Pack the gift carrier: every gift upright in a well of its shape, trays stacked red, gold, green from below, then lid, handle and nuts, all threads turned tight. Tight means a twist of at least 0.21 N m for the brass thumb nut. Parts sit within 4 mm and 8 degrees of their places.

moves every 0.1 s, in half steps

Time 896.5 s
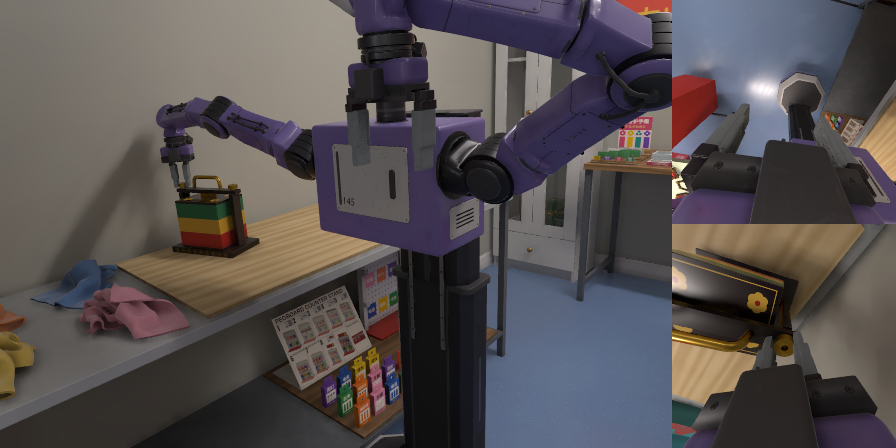C516 R364572649500600500400500510027e419516586 L512528413500600500430500571094e591501407

R500498500500638500500
R500498500500638500500
R500498500500638500500
R500498500501638502500
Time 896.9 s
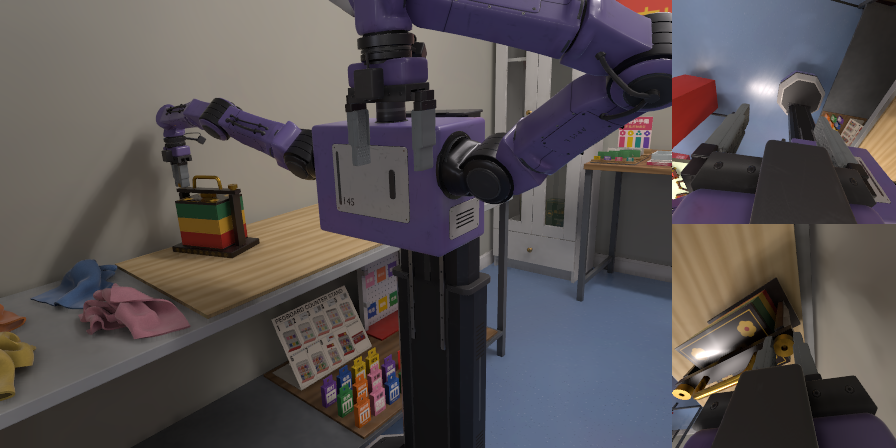C516 R364572649500600500437500577027e418517585 L512528413500600500430500571094e591501407

R502498499501638502500
R502498499501638502500
R502498499501638502500e493502497
R502498499500638500500
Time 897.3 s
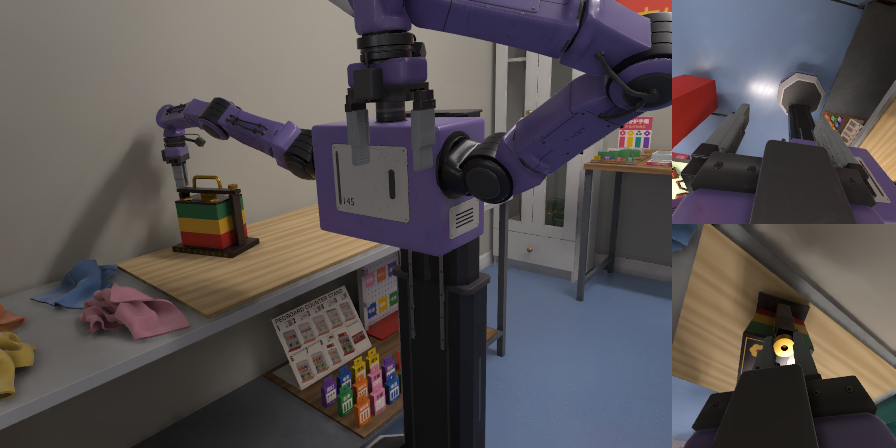C516 R364572649500600500510500599027e418516585 L512527414500600500430500571094e591501407

R502498499500638500500
R502498499500638500500
R502498499500638500500
R502498499500638500500e496506493
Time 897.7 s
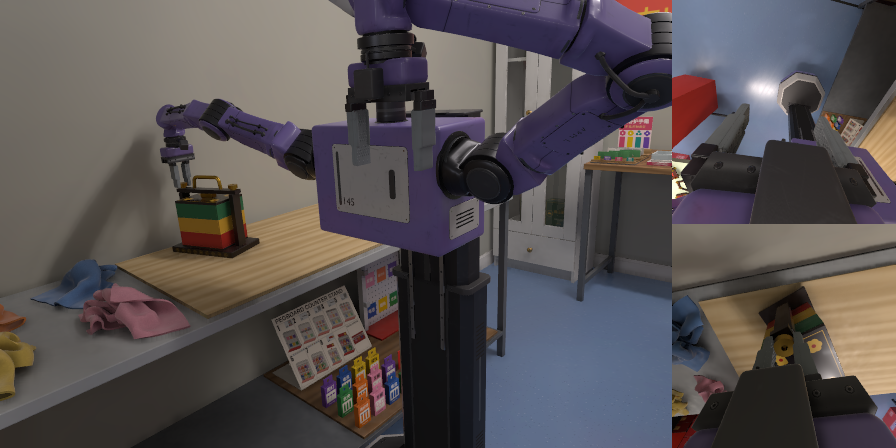C516 R364572650500600500578500563027e418517585 L512527414500600500430500571094e591501407

R501498497500638500500
R501498497501638502500
R501498497501638502500
R501498497500638500500
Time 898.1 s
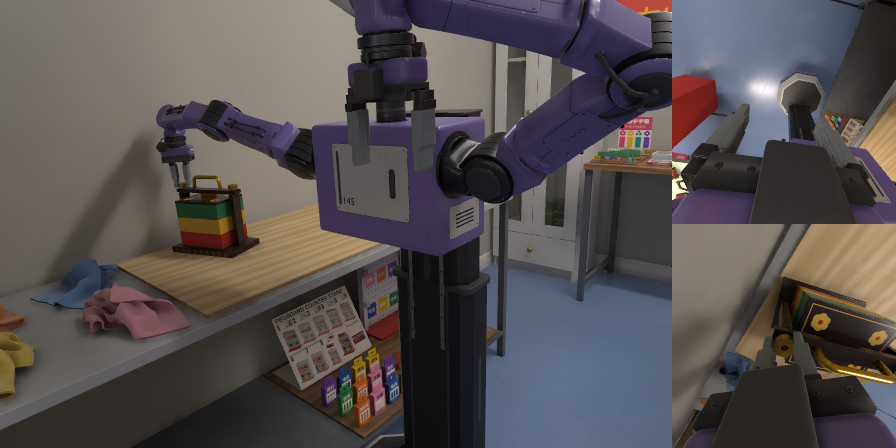C516 R364572650500600500599500490027e417518584 L512527414500600500430500571094e591501407

R501498497500638500500
R499498498500638500500
R499498498501638502500e496502498
R499498498501638502500
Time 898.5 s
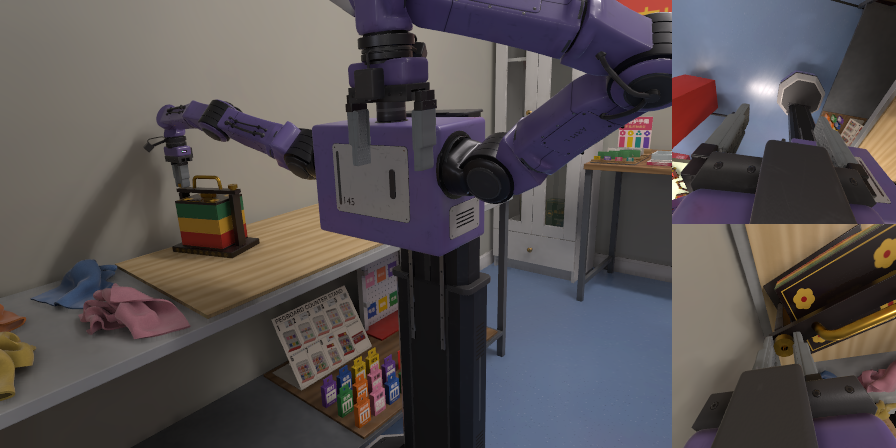C516 R364572650500600500563500422027e417518585 L512528414500600500430500571094e591501407

R499498498501638502500
R499496498501614502500
R499496498501572502500
hold
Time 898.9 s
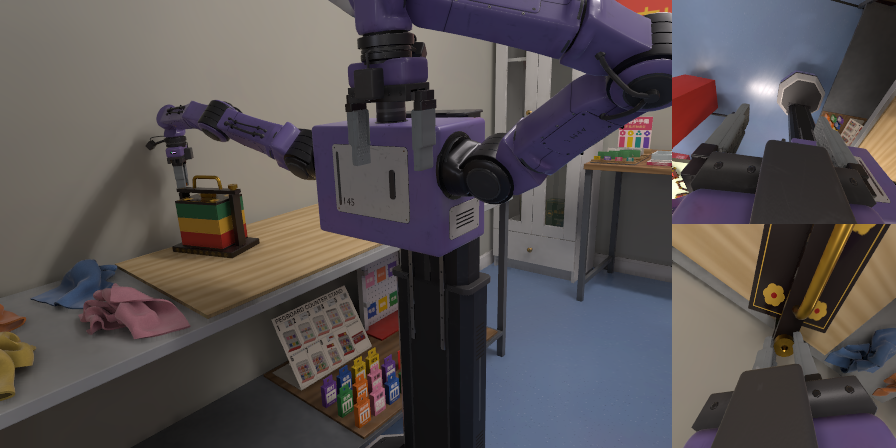C516 R364572649500600500501500400027e417518584 L512527414500600500430500571094e591501407

R499496498501510502500
hold
hold
R499496498500500500512
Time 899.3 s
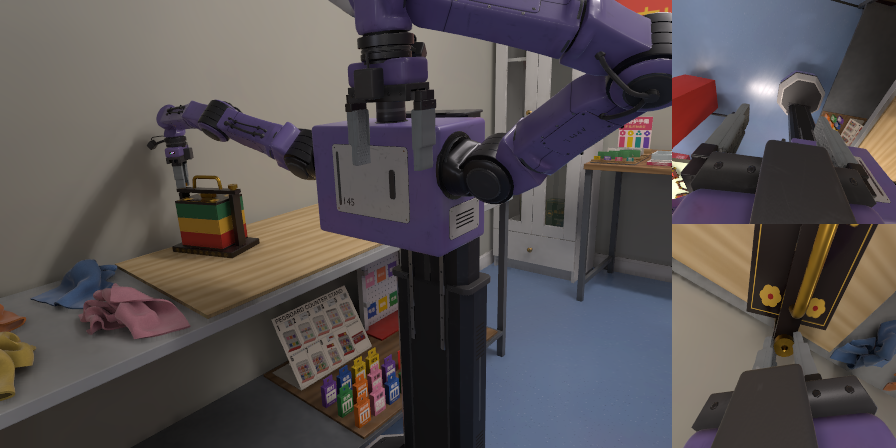C516 R364572649500600500497500400027e417518584 L512527414500600500430500571094e591501407

hold
hold
R501500502
R501502502501494502500
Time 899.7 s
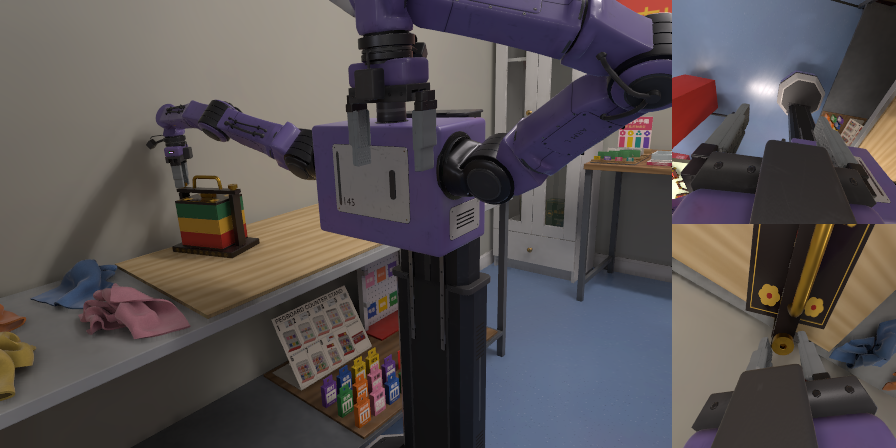C516 R364572649500600500497500400039e417518585 L512528413500600500430500571094e591501407

R501502502500456500500e498502497
R500500500500414500500
R500498500500380500500
R500500500500368500500
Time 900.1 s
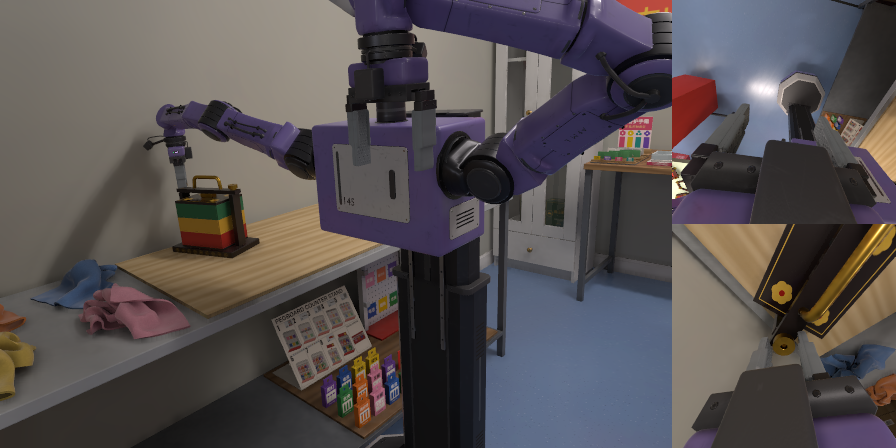C516 R364572649500600500533500406039e417518584 L512528413500600500430500571094e591501407

R500500500500364500500e499500498
R500500500500362500500
R500500500500362500500
R500500500500362500500
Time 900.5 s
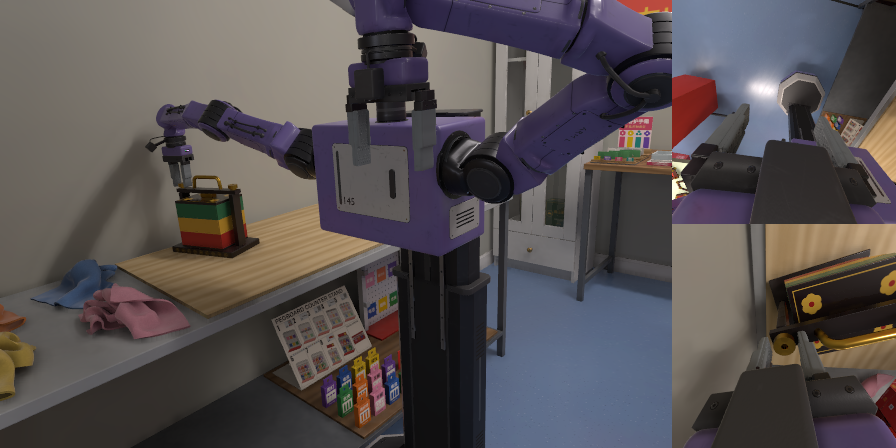C516 R364572649500600500590500457039e417518585 L512528413500600500430500571094e591501406

R500500500500362500500e501502497
R502498499500362500500
R502498499500362500500
R500500500500362500500
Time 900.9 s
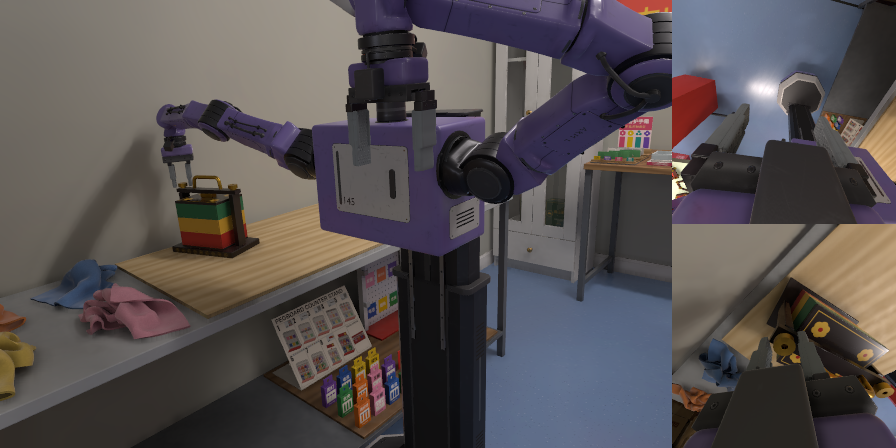C516 R364572649500600500594500533039e417517585 L512528413500600500430500571094e591501407

R500500500500362500500
R500500500502364499500
R500500500502364499500e499500498
R500500500500362500500
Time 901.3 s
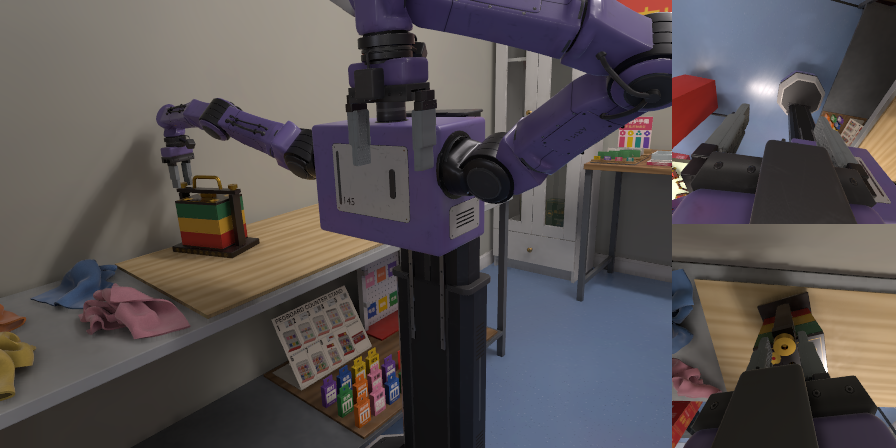C516 R364572649500600500544500590039e418517585 L512528414500600500430500571094e591501407

R502500499500362500500
R500498500500362500500
R500498500500362500500e501500497
R500498500500362500500
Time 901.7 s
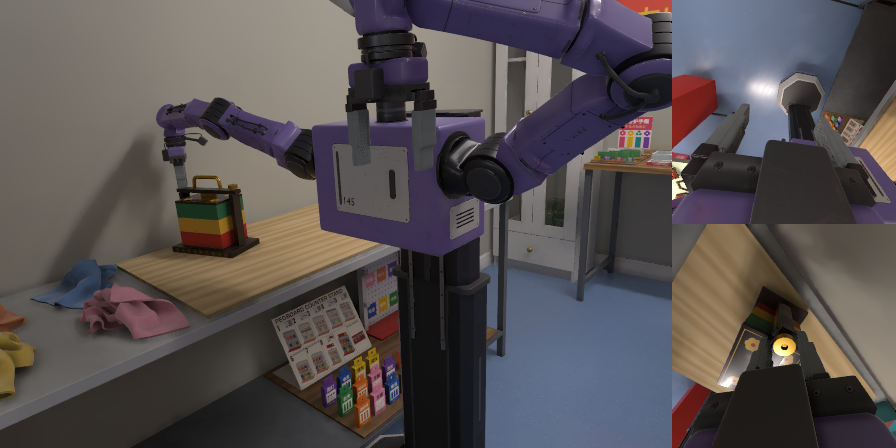C516 R364572649500600500467500594039e418517585 L512528413500600500430500571094e591501407

R502500499500362500500
R500500500500364500500
R500500500500364500500
R500500500501370502500
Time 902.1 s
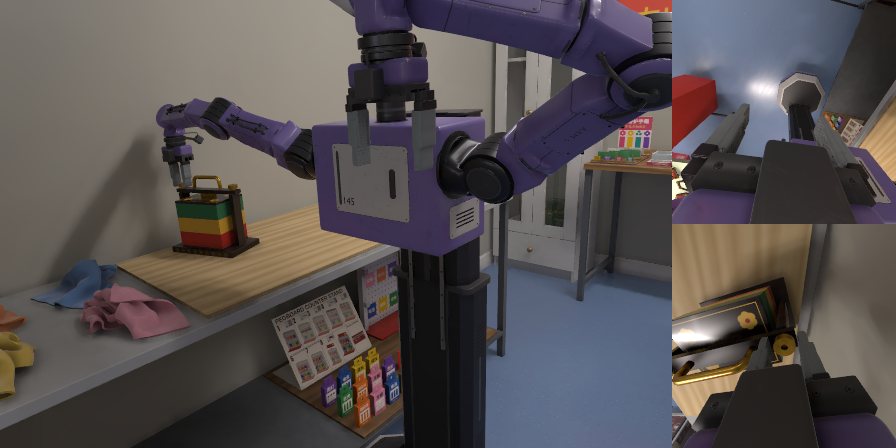C516 R364572649500600500410500544039e419516586 L512528413500600500430500571094e591501407

R500502500501406502500
R500502500501448502500
hold
hold
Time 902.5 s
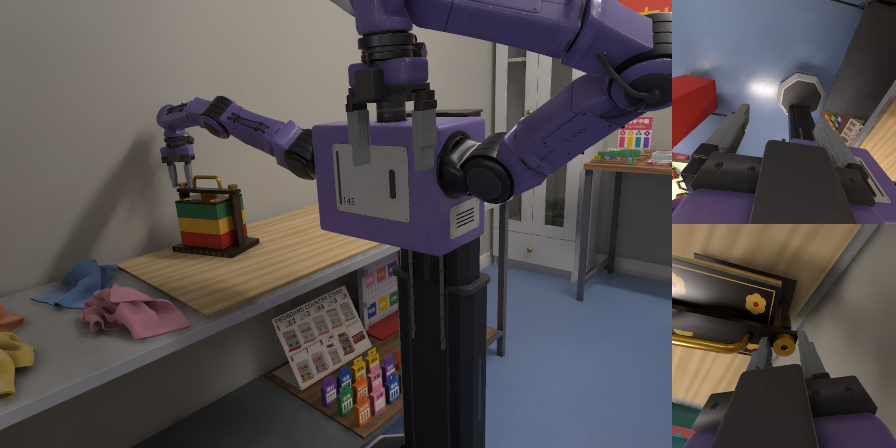C516 R364572649499600500400499504039e419515586 L512528413500600500430500571094e591501407

hold
R502500499500500500461
hold
hold
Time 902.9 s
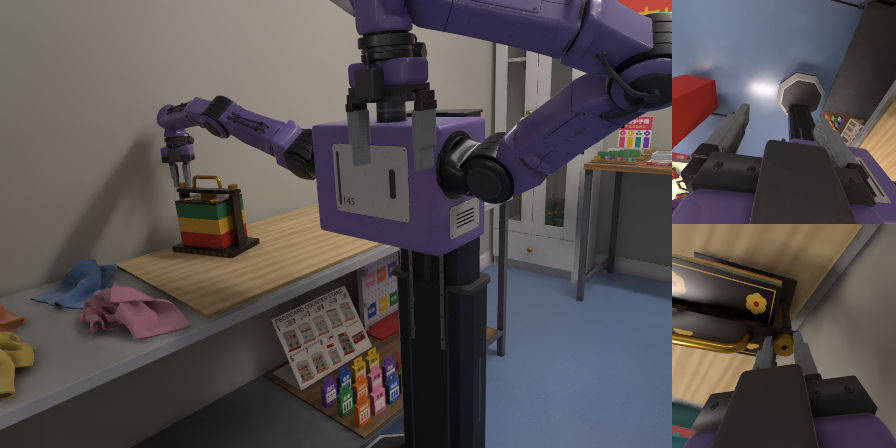C516 R364572649499600500400499503027e419515586 L512528414500600500430500571094e591501407

hold
R500500500500508500500
R500500500500546500500e496508498
R500500500500592500500
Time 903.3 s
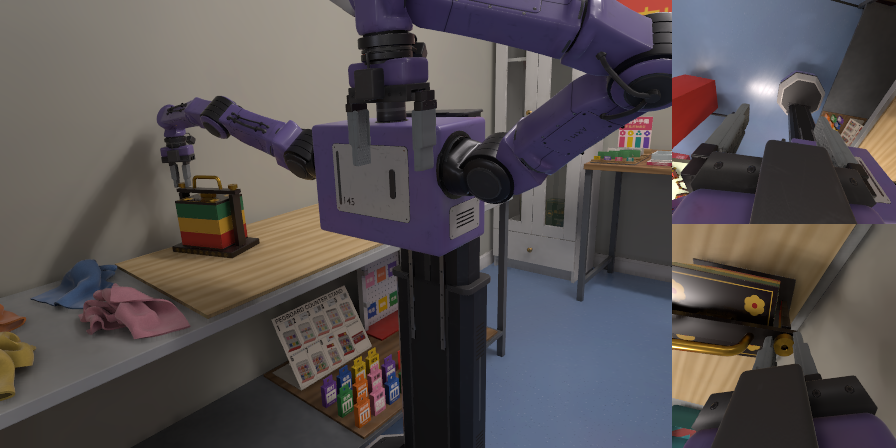C516 R364572649499600500401499516027e419516586 L512528413500600500430500571094e591501407

R500500500500626500500
R500500500500640500500
R500500500500644500500
R500498500500646500500e496506498
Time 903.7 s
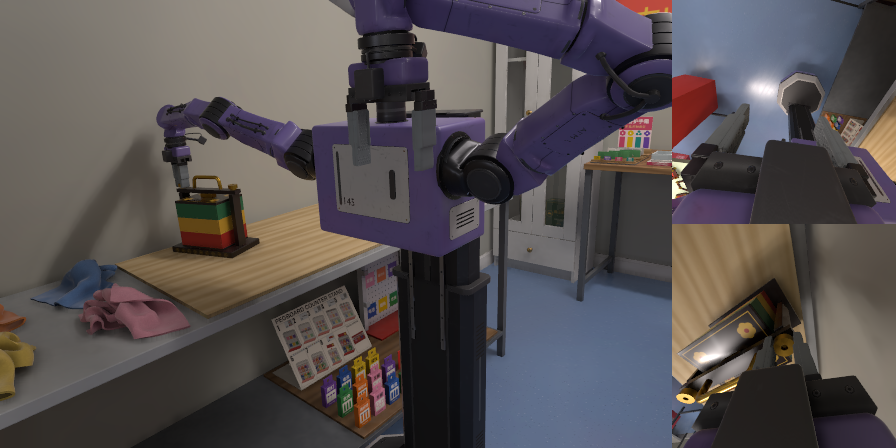C516 R364572649500600500441499581027e418516585 L512528413500600500430500571094e591501407

R500498500498646501500
R500498500498646501500
R500498500498646501500
R500498500498646501500
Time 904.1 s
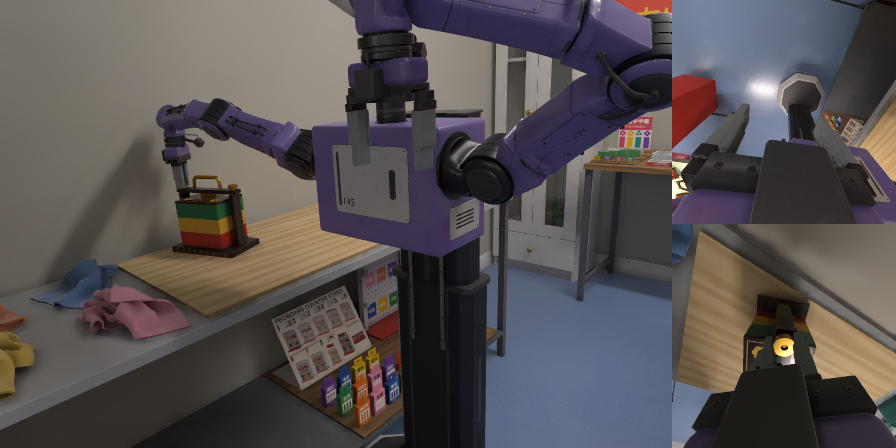C516 R364572649500600500520500598027e418517585 L512528413500600500430500571094e591501407

R500498500498646501500e498506497
R499498498498646501500
R499498498498646501500
R499498498499646503500
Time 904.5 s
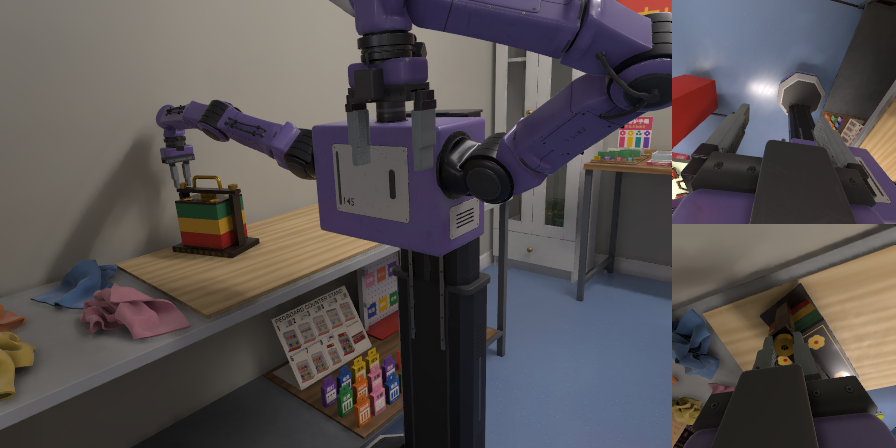C516 R364572649500600500586500551027e417518585 L512528414500600500430500571094e591501407

R500498500499646503500
R500498500501640502500
R500498500501614502500
R500498500501582502500
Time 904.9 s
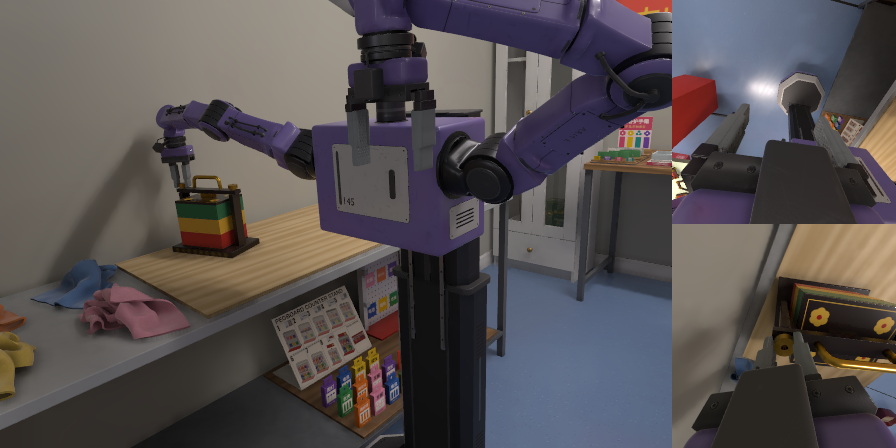C516 R364572649500600500598500479027e418518585 L512528414500600500430500571094e591501407

R500498500501556502500e496502493
R500498500501544502500
R500498500501540502500
R500498500501540502500
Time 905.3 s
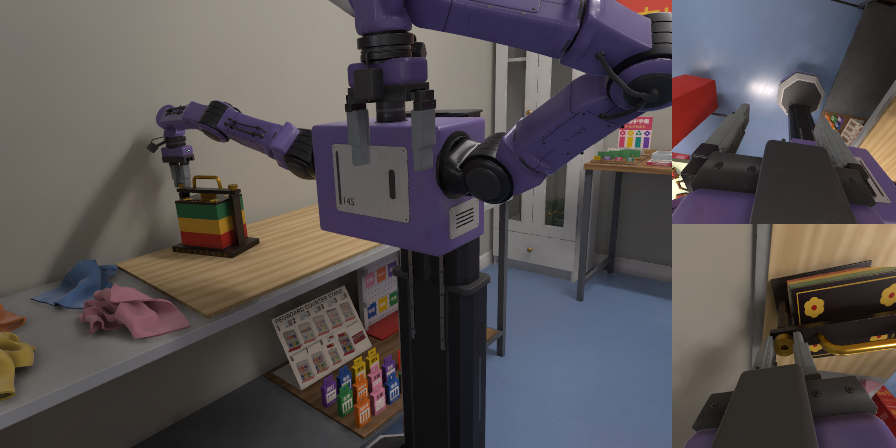C516 R364572649500600500589500454027e417518585 L512528414500600500430500571094e591501407

R500498500501540502500
R499498498501540502500
R499498498501540502500
R499498498501540502500
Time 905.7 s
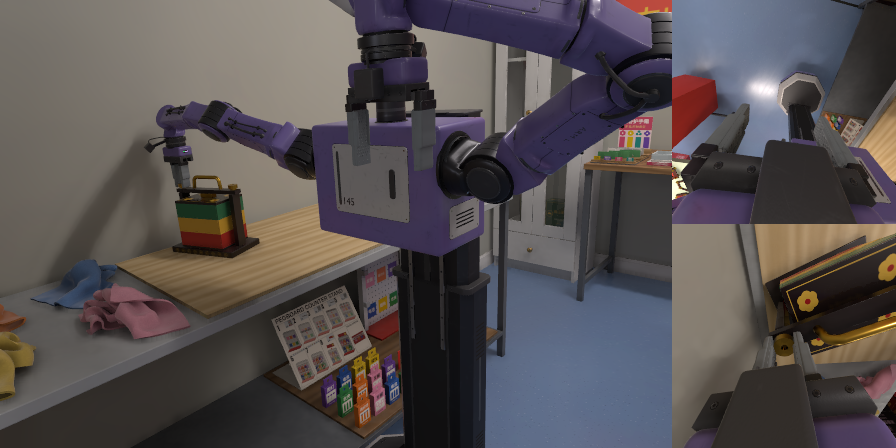C516 R364572649500600500576500435027e417518585 L512527414500600500430500571094e591501407

R499498498501540502500
R500498500501540502500
R500498500501532502500
R502498499500500500500
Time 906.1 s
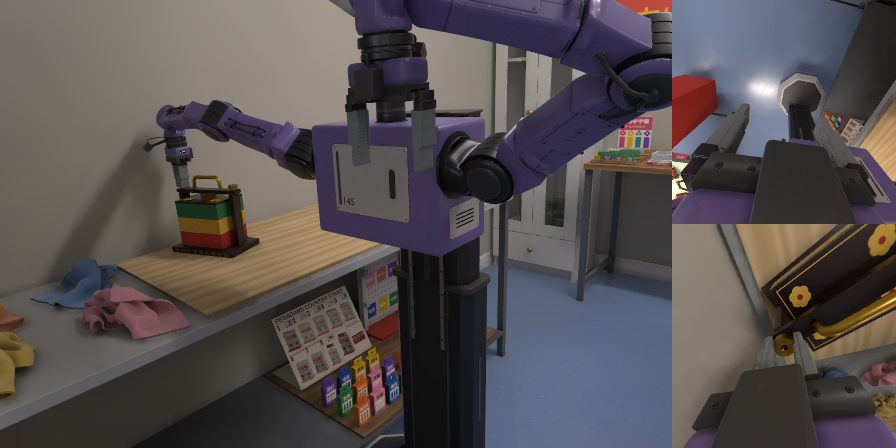C516 R364572649500600500561500421027e417518585 L512528414500600500430500571094e591501407

hold
hold
hold
hold
R501498497500502500500
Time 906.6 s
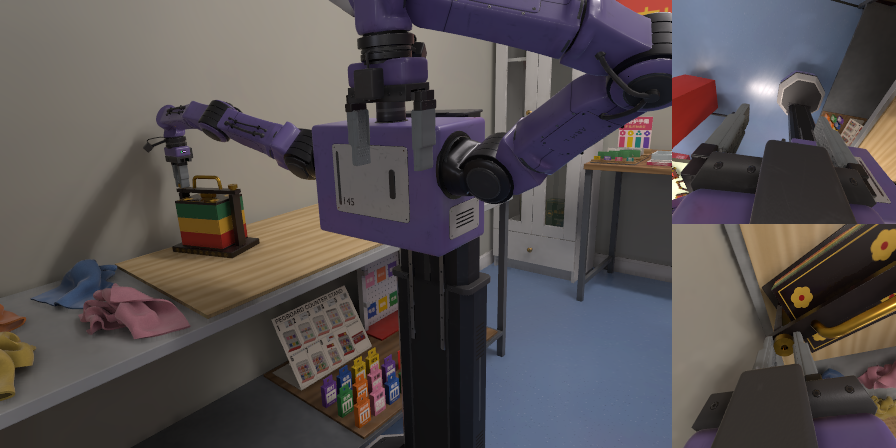C516 R364572649500600500566500425027e417518585 L512528414500600500430500571094e591501407

R501498497500524500500
R501498497500544500500
R501498497500544500500
hold
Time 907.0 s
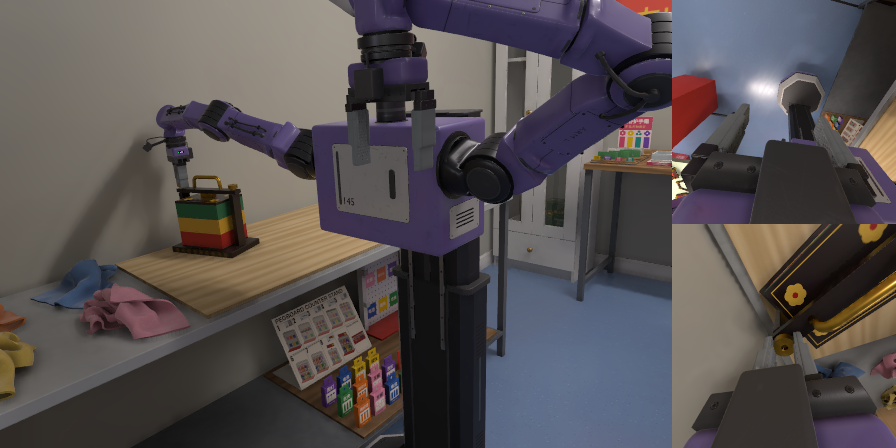C516 R364572649500600500551500414027e417518585 L512527414500600500430500571094e591501407

hold
R502498499500506500500
hold
hold
R502498499500504500511
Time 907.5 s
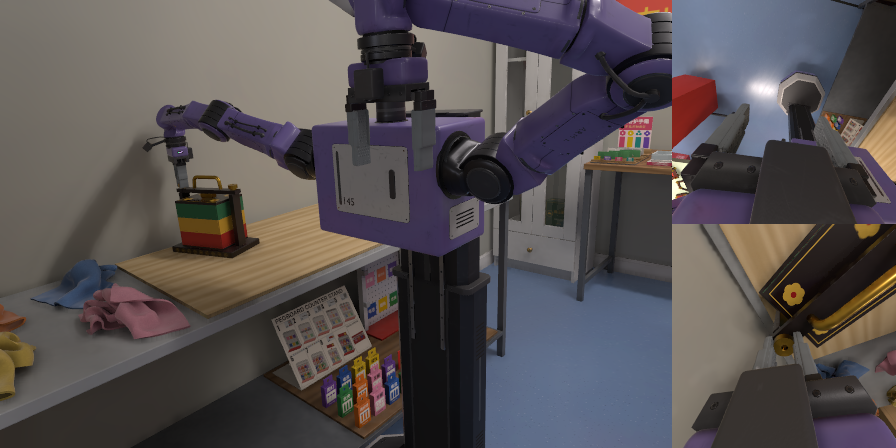C516 R364572649500600500549500413032e417518585 L512528414500600500430500571094e591501407

hold
hold
hold
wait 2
R500476500
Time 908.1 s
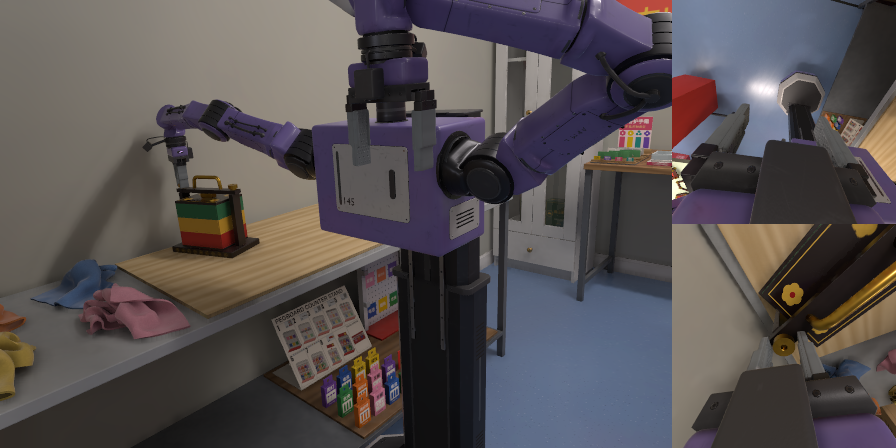C516 R364572649500600500548500412038e417518585 L512528413500600500430500571094e591501407

R500450496
R495426475
R491416450
R486426415e486440418
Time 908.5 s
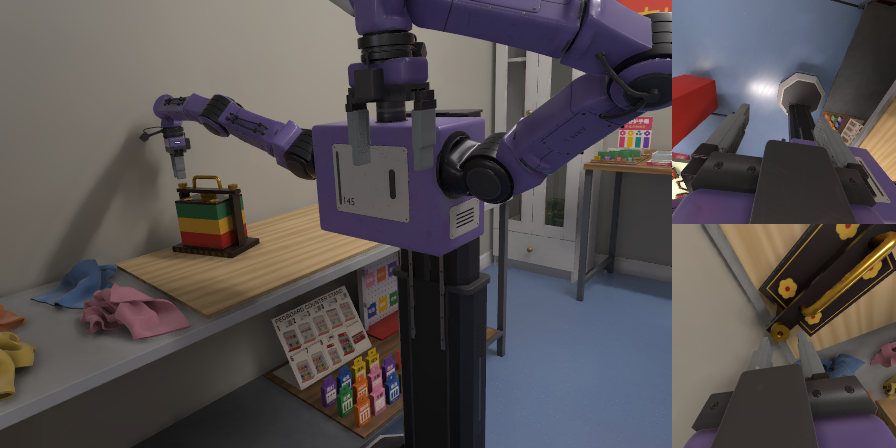C516 R363563647500600500548500412038e418513583 L512527414500600500430500571094e591501407

R481442390e479440391
R479458375
R478466371
R481470374
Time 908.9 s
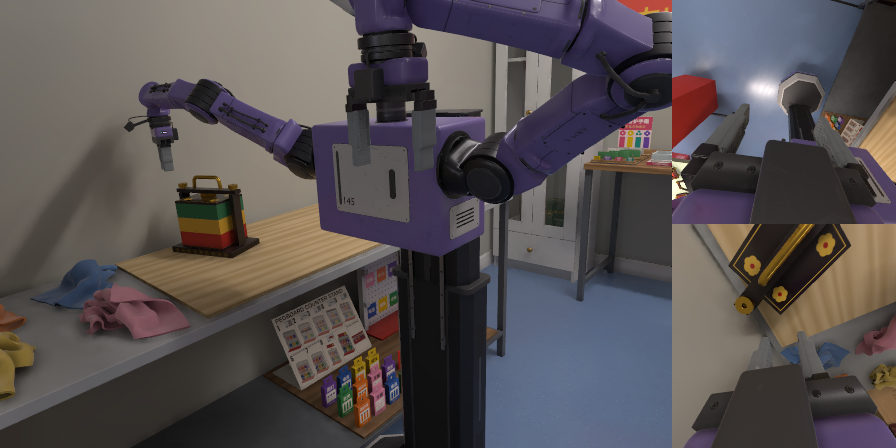C516 R360554628500600500548500412038e416504565 L512528413500600500430500571094e591501407

R483472382499500498540
R484476400499500498540
R487480419499500498538e506488443
R491488450
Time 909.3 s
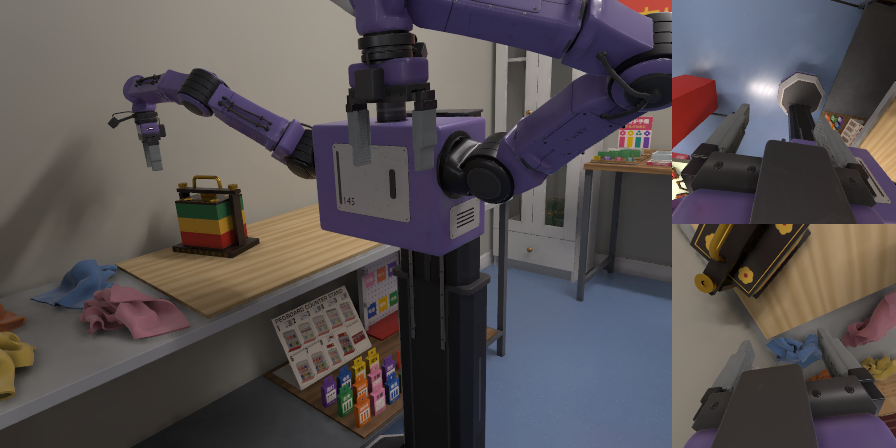C516 R358550610500600500548500412094e417499551 L512528413500600500430500571094e591501407

hold
hold
hold
hold
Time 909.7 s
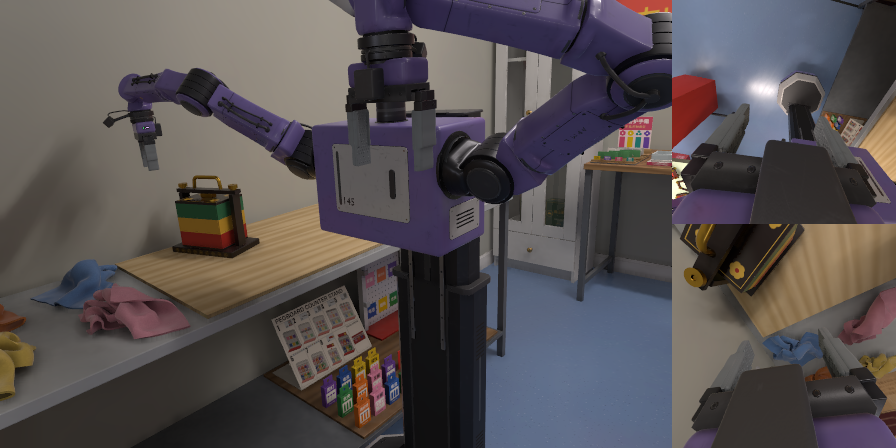C516 R357549607501600500548500412094e417499549 L512528414500600500430500571094e591501407

hold
hold
hold
hold
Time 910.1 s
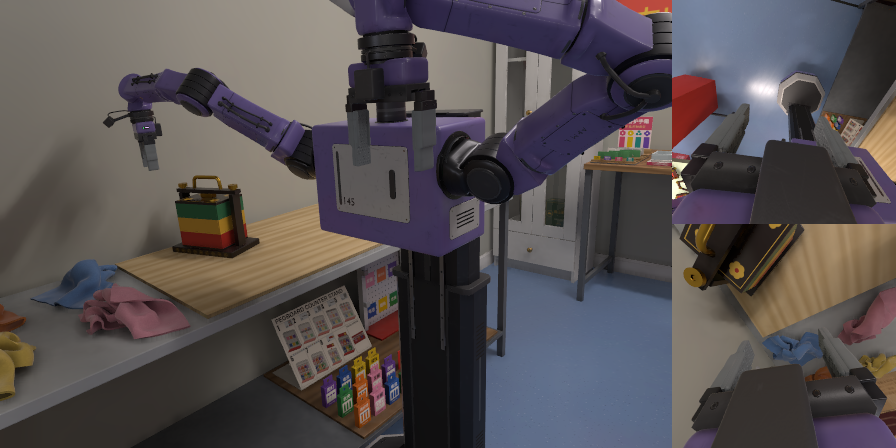C516 R357549607501600500548500412094e417499549 L512528413500600500430500571094e591501407

hold
hold
hold
hold
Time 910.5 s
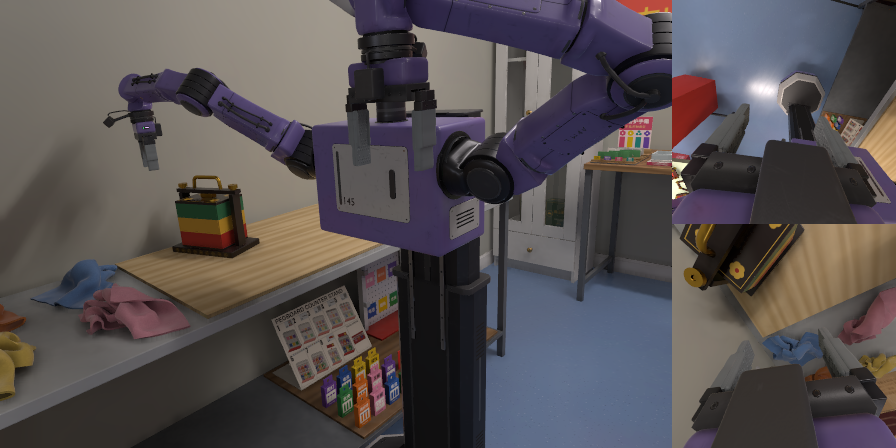C516 R357549607501600500548499412094e417499549 L512528413500600500430500571094e591501407

done
